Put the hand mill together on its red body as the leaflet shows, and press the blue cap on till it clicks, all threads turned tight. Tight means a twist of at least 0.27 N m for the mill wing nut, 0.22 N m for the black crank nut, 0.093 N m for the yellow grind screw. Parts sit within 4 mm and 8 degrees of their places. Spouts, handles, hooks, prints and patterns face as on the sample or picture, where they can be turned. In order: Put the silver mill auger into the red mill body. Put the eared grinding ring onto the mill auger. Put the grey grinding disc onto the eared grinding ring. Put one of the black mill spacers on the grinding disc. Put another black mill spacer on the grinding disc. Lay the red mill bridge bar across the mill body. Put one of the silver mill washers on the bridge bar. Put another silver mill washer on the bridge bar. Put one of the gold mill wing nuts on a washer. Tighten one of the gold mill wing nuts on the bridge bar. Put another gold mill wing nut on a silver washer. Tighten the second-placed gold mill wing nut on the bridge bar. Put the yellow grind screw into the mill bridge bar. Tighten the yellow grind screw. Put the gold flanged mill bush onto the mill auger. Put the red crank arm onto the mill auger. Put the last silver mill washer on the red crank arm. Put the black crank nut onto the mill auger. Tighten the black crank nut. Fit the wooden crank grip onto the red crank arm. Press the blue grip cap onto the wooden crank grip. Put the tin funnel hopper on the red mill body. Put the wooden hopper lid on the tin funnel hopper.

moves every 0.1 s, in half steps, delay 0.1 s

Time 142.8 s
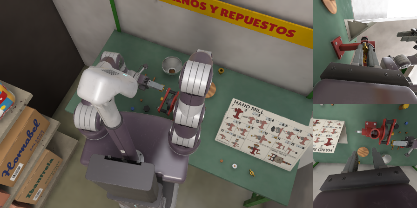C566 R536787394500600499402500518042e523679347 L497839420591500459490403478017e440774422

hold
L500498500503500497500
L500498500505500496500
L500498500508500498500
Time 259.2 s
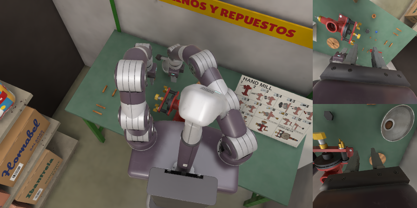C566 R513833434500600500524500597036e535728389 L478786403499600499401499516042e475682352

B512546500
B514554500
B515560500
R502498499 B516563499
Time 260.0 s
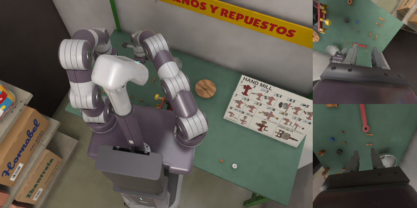C566 R468833454501600500524500597036e493728408 L433786423499600498401500517042e434682371

B511543500
B509533500
B506521500
hold
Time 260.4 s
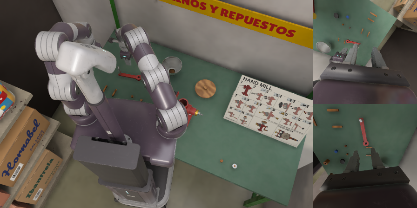C566 R452833461501600500524500597036e476727416 L417786430499600498401500517042e416682379

hold
hold
hold
hold
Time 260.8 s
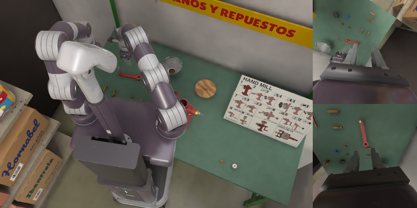C566 R452833461500600500524500597036e474727417 L418786430499600499401499517042e414682380

hold
hold
hold
hold
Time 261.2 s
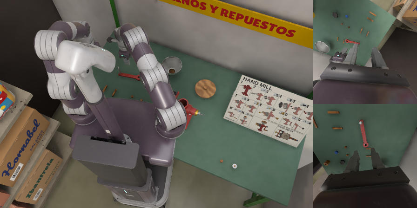C566 R451833462501600500524500597036e474728417 L417786431499600498401500517042e414682380

hold
hold
R499528498
R499558498
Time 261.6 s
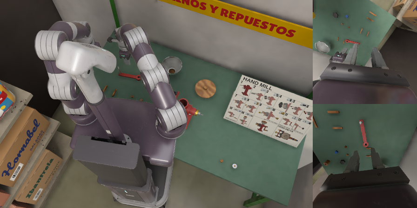C566 R451834461501600500524500597036e474728417 L417786430499600499401499517042e414682380

R501588497
R499606498
R501610496
R499600496
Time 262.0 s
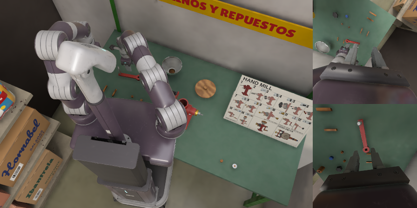C566 R451853461501600499524501597036e472741420 L417786431499600499401499517042e414682380

R499576496
R501552497
R501526497
hold
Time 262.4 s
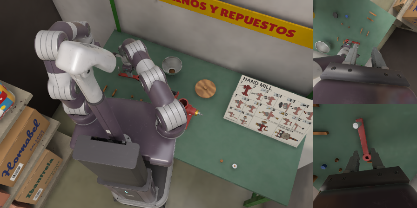C566 R451868461501600499524501597036e470756422 L417786430499600499401499517042e414682380

hold
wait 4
R500498500
hold
hold
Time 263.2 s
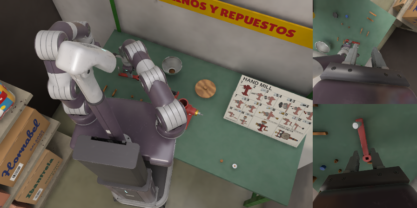C566 R451868461501600500524500597036e470757422 L417786430499600499401499517042e414682380

R501498497
hold
R501508497
R503524497
R503536497
R502534499500498500500
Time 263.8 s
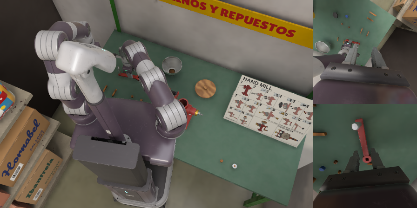C566 R451871461501600499524500597036e470759422 L417786430499600499401499517042e414682380

R502528499
R503524497
R503518497
R501508497
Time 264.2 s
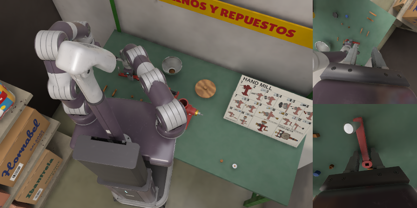C566 R451877461501600499523501597036e471766422 L417786431499600499401499517042e414682380

hold
hold
R501498497500500500464
hold
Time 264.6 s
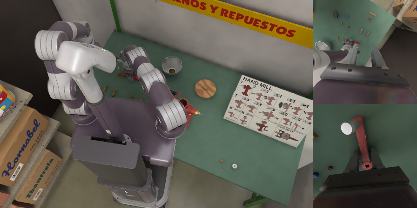C566 R451879461501600499523501597036e471768422 L417786430499600499401499517042e414682380

hold
hold
R502498499
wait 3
R499478498
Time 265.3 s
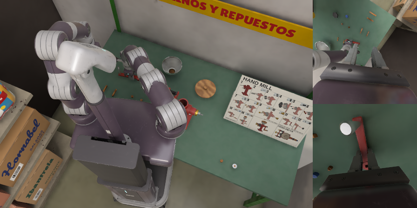C566 R451879461501600499523501597020e471768422 L417786430499600499401499517042e414682380

R502458499501498502500
R504454505508484504500
R509466508514468506500
R517462514523452507500
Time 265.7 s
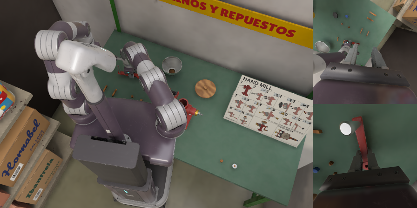C566 R452873461500600502515498599020e471761422 L417786431499600498401500517042e414682380

R527454521530446508500
R534448521537464510500
R536444516540488513500
R537436510542490514500
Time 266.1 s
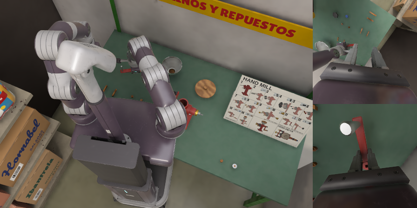C566 R457865466490597524486475596020e475749422 L417786431499600498401500517042e414682380

R537432505542476512500
R537430497537454510500
R539428490531438507500
R543428482528432508500
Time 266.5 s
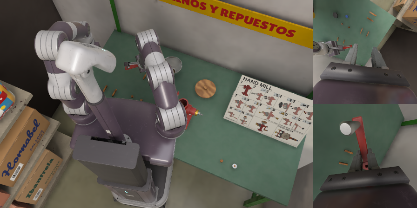C566 R465851466473585545468448579020e484736421 L417786430499600498401500517042e414682380

R547428477528432510500
R554428471532434509500
R558428465536434508500
R565430461540436508500
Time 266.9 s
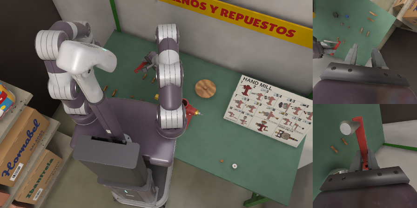C566 R474836460446572542441431542020e504727420 L417786431499600498401500517042e414682380

R573434458546438507500
R582438455552442505500
R590442453558444505500
R598446451564448503500
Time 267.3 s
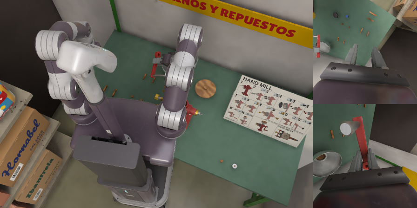C566 R490822451425556535437423488020e526723415 L417786431499600498401500517042e414682380

R604452451568454504500
R607460452573460505500
R607468454575468506500
R606476458576478508500
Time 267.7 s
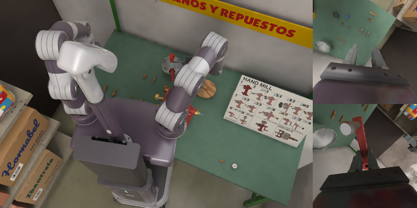C566 R511813440412536532452442434020e547725406 L417786430499600499401500517042e414682380

R601480462576488510500
R587486471571498511500
R571490478562504510500
R546494486549504508500
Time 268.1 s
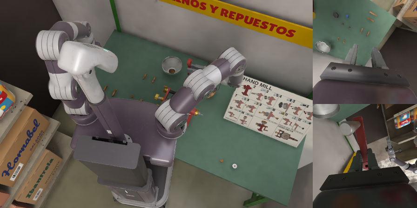C566 R531809433408510539460481410020e564737396 L418786430499600499401499517042e414682380

R525498492535502504500
R508500498520500502500
hold
hold
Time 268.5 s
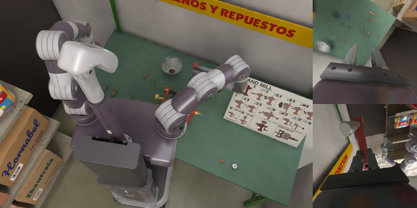C566 R536809431409499541459500409020e568745393 L417786430499600499401499517042e414682380

hold
hold
B494496500
B483490500
R500494494 B471483500
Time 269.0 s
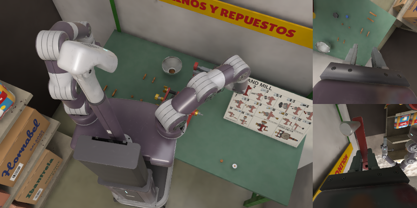C566 R536809431409500541459499409020e569745392 L418787430499600498401500517042e414682379

B460477500
B452472501
B447469501
B446468500
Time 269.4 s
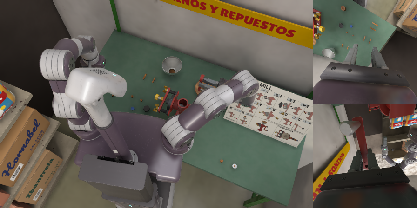C566 R543808410409499541459500409020e575745375 L425786409499600499401499516042e420682361

B447468500
B451471501
B457475501
B466480500
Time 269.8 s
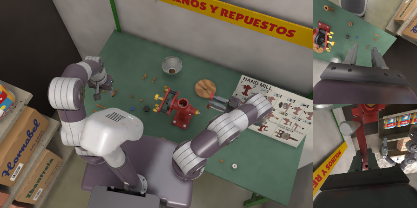C566 R553809387409499541459500409020e584745352 L434786386499600499401499516042e430682339

B478487500
B490494500
hold
hold
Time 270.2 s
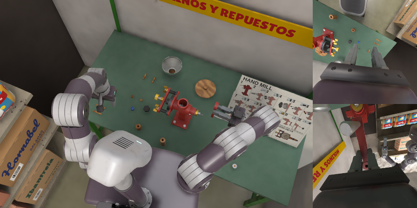C566 R556808378409499541459500409020e588745341 L437786377499600499401499516042e434682327

hold
hold
hold
R498494494
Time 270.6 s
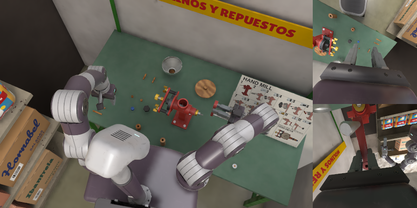C566 R556809379409499541459500409020e588745341 L437786378499600498401499516042e434682327

hold
hold
hold
hold
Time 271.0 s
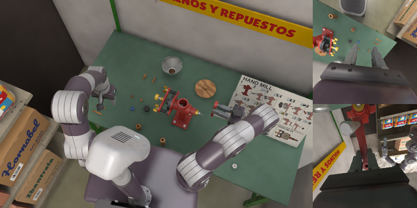C566 R556809379409500541459500409020e588745341 L437786378499600498401499516042e434682327

R501520496499502503500
R503550495497506505500
R503582495498508507500
R503602495497510505500
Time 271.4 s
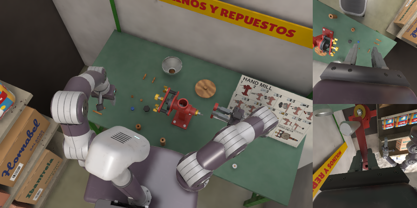C566 R556816379410498543457498410020e589750341 L437786378499600499401499516042e434682327

R497612497
R489610497501504497500
R477594501503502495500
R470574505503498495500
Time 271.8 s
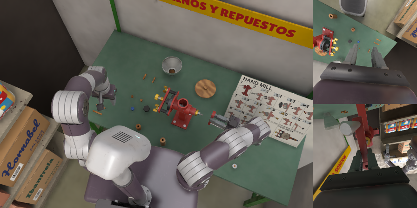C566 R556839378411497546454497411020e590773339 L437786378499600499401499516042e434682327

R465548509503492495500
R463524509501490497500
R475506506502494499500
hold
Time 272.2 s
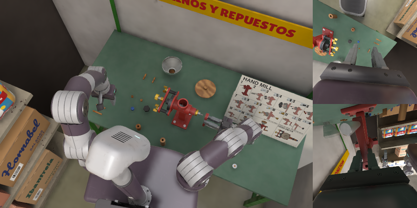C566 R549849381409499541459500409020e585784342 L437786378499600499401499516042e434682327

hold
hold
hold
R497496499
R496496499
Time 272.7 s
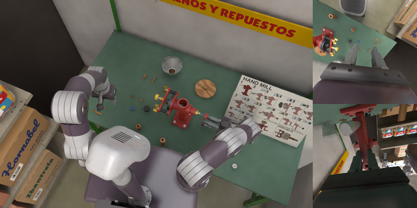C566 R549849381409499541459500409020e584785343 L437786378499600499401499516042e434682327

hold
hold
hold
R496496499
R490496501500500500500
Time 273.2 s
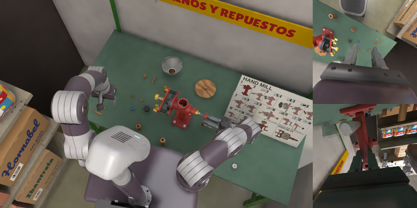C566 R549849381409499541459500409020e584785343 L437786378499600499401499516042e434682327

R486496502
R487496504
R489496504
R488496502
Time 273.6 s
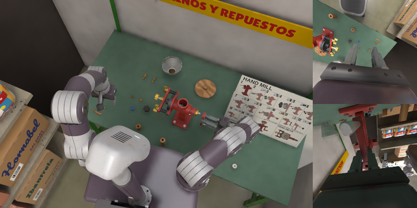C566 R546849382409499541459500409020e583784344 L437786378499600499401499516042e434682327

R486496502
R486496502
R487496504
R489494504
